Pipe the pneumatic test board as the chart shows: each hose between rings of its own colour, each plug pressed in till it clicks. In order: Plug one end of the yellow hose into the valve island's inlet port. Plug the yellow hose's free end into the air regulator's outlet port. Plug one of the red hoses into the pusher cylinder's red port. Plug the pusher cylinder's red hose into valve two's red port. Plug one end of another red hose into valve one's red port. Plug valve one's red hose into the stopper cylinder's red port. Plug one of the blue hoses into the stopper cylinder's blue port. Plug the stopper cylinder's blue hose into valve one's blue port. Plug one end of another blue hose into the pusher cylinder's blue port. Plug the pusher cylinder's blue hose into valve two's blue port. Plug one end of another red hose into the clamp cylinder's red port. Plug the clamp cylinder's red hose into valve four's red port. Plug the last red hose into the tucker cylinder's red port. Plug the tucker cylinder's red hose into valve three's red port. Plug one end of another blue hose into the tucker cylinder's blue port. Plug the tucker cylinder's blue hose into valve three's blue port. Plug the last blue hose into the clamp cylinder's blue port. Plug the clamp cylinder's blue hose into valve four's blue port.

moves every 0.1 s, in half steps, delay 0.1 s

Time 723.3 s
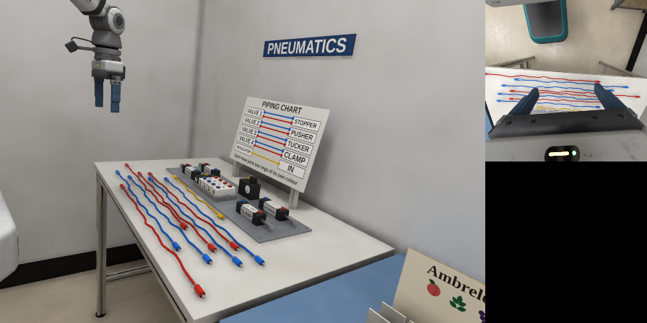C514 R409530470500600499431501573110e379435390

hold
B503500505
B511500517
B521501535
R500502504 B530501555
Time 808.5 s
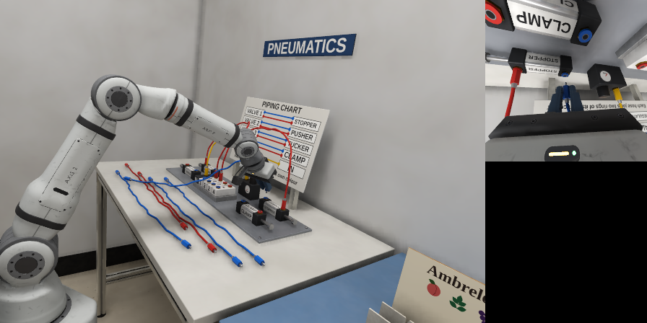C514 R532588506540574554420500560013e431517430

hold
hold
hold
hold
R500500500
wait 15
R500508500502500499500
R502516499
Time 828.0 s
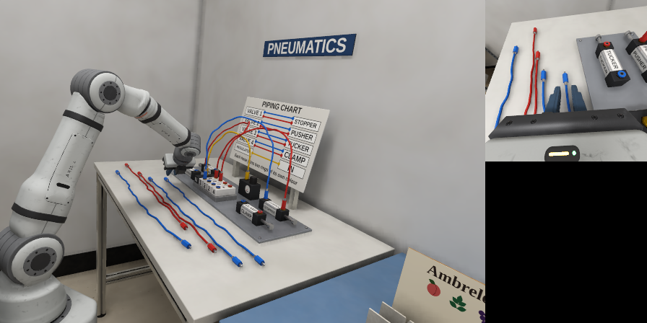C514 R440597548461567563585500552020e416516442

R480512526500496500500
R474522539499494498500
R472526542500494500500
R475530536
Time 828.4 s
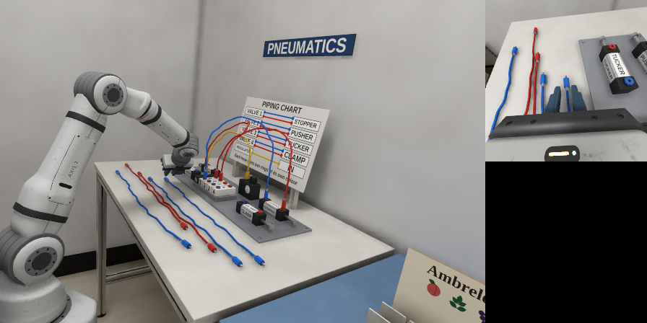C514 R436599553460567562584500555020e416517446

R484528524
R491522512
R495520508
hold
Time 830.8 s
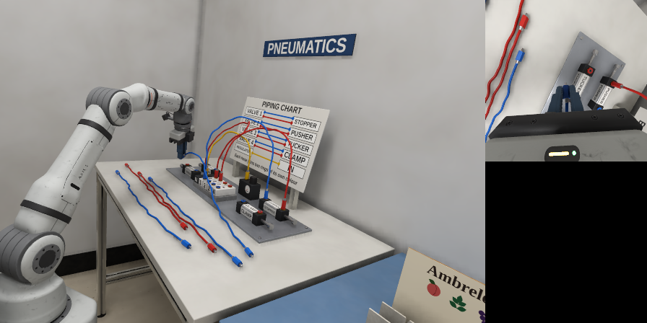C514 R448583568502597526537475590013e414527464

R549492532485476458500
R550492529485474458500
R550494529486474457500
R551496531486474457500
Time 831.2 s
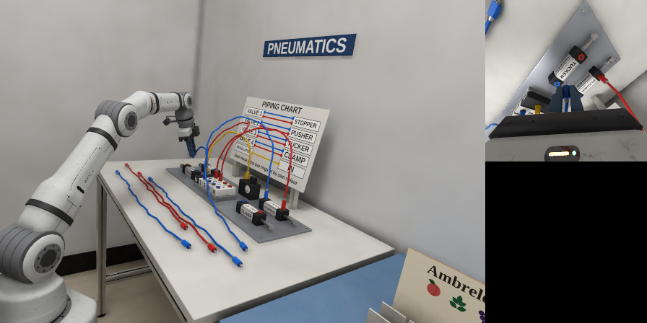C514 R459581574528595517511479597013e414536475

R553500527485474458500
R554508524485476458500
R553514520485476458500
R551520516489478465500
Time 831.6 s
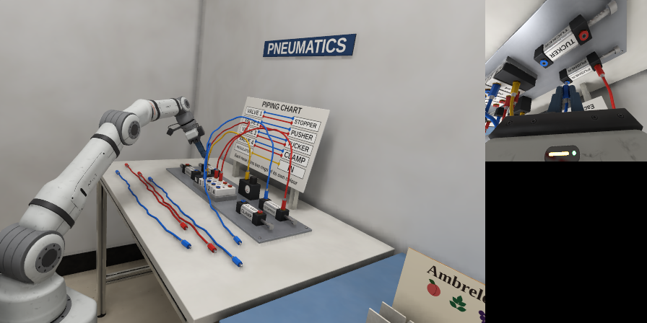C514 R470582580553584514487492599013e414544482

R549524513492484475500
R542520508496492486500
R530516508
R515506503
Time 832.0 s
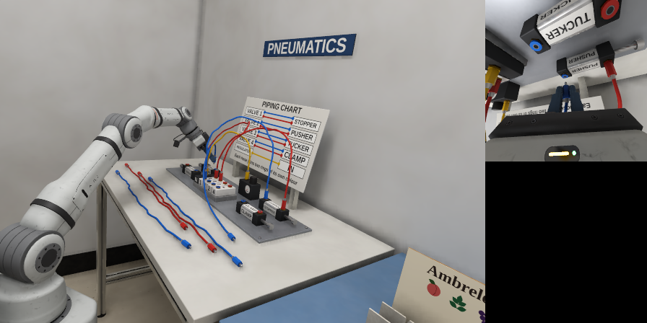C514 R480587582564575515477500597013e415546484

R504502500
hold
hold
hold
R500500500
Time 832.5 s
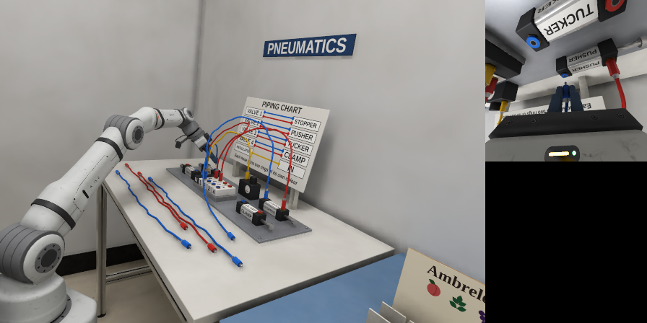C514 R481587583564575515477500597013e416547484

hold
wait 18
R502506499499500498500
R503514498
R502516499
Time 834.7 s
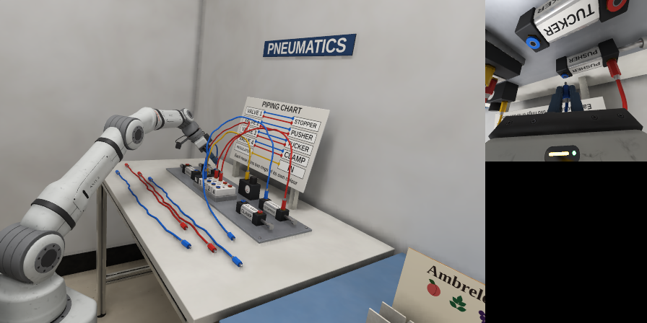C514 R481588582564575515477500597013e416547485

R502512499
R499512498
R499516498
R500520500
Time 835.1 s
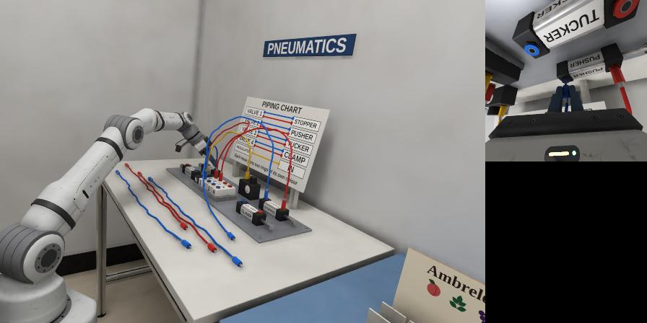C514 R482591582565575515477500597013e416547484

R499530498
R499536498
R500542500
hold
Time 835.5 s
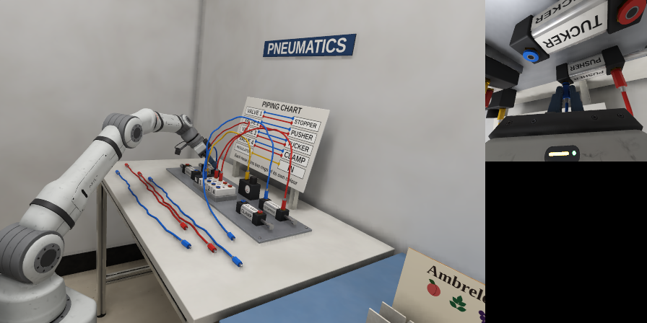C514 R482594582566573517477499597013e416546484

hold
R500522500
R500510500
R499504498
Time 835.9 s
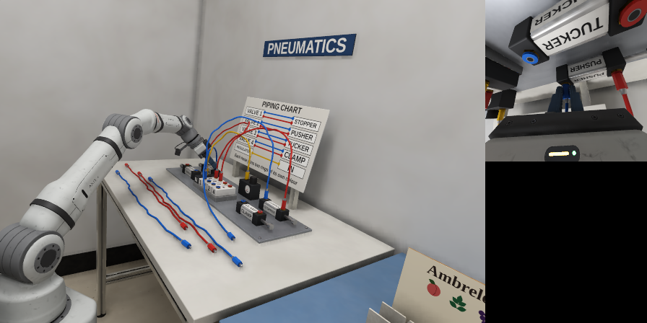C514 R482594582566573516477500597013e416546484

R499498498
hold
hold
R499498498500500500510
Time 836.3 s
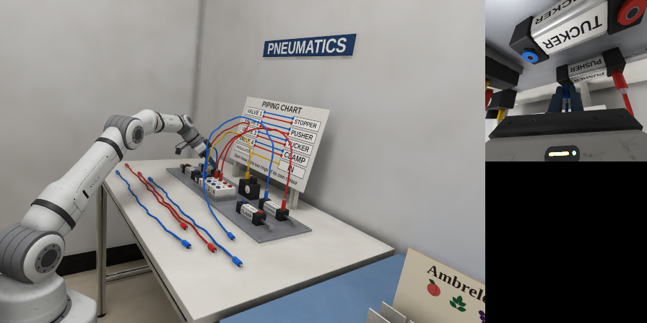C514 R482594582565575515477500597013e416547484

R499498498500500500507
hold
hold
R497498499
R484488496
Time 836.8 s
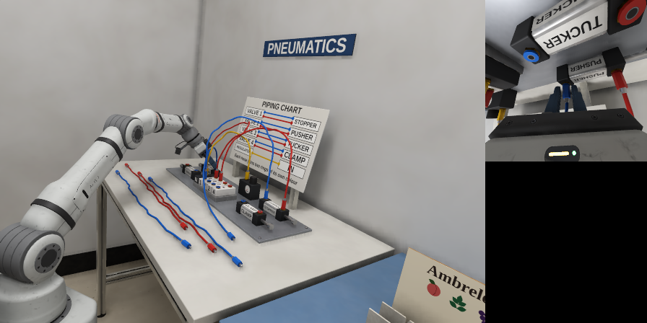C514 R482594582565575515477500597020e416547484

R466476490498500501500
R445462477489492504500
R435458461479482508500
R451470429470474513500
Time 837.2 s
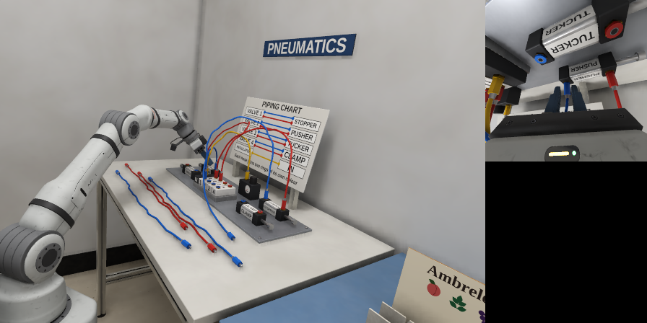C514 R475589580563576514475503597020e413543482

R476486400465470516500
R491496387462468518500
R495500385462468518500
R497502385462468518500
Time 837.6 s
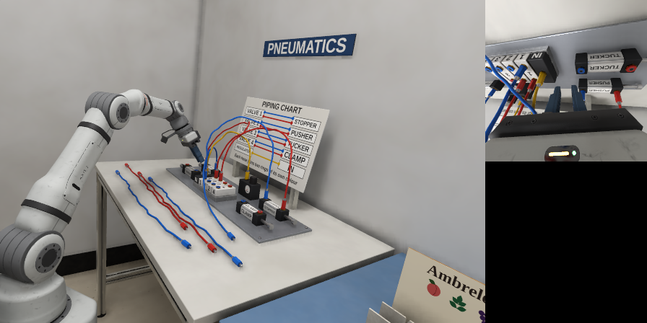C514 R467585561552585507453522586020e410529468

R499500384462468518500
R501500383460468519500
R505500383459468517500
R511500384461468516500
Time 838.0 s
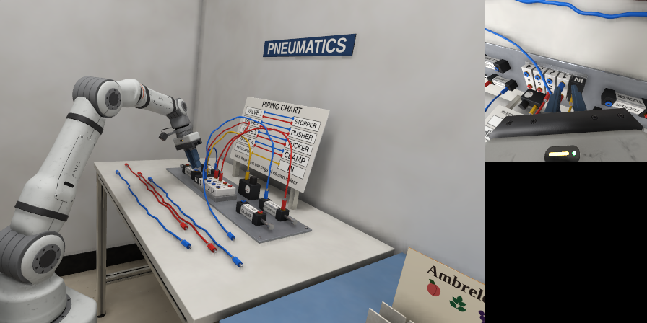C514 R467585536540591494431535563020e410520453

R516500386462468518500
R526500387462468518500
R533500390461466516500
R540500391459466517500
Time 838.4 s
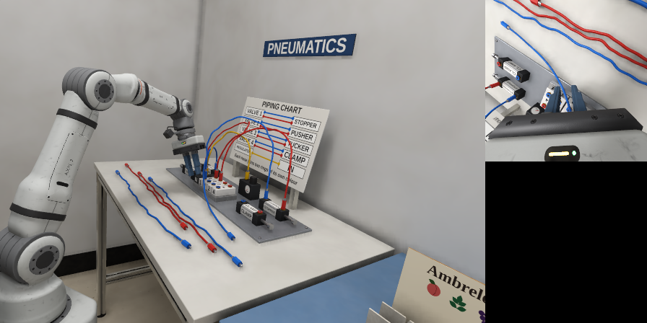C514 R470585512532592477414538534020e410515443

R546498394459468517500
R558498398461468516500
R563498402461468516500
R567500405461468516500
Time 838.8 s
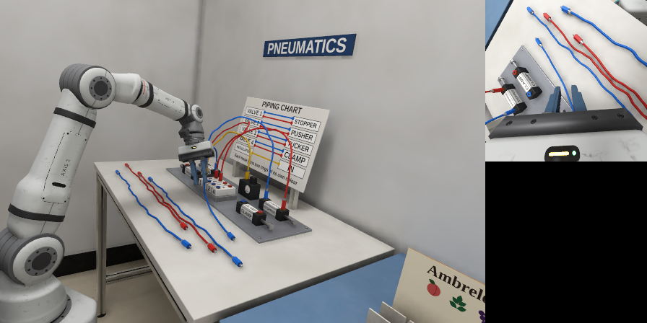C514 R479584489528586458405531500020e412513437

R571500407460468514500
R572502406460466514500
R568510414462468515500
R548530439468472512500
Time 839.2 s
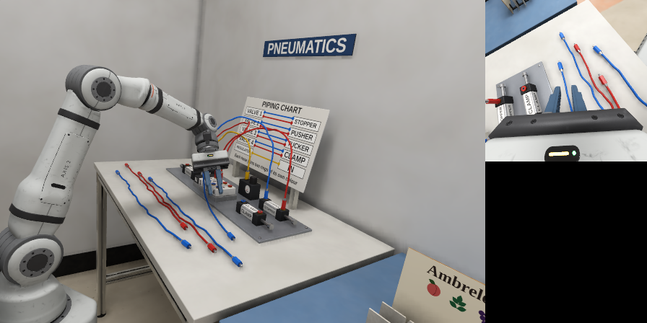C514 R493585468530576442406515470020e417514435

R527548468476478510500
R512548488484488505500
R504536495494496501500
R502520499
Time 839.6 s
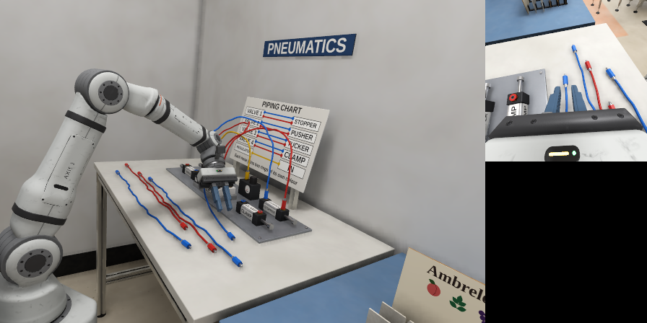C514 R500592460534568434411500455020e421515437

hold
hold
hold
R506506487499500498500
